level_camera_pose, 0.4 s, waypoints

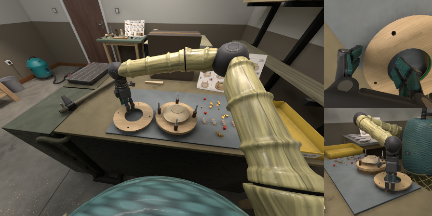R -220 465 512, -1 100 0, 60 1 -80, 84. Camera 518, 0 69 73, 100 0 0
R445616378499600500560501420084

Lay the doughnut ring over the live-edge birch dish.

R445617378499600501560501420056
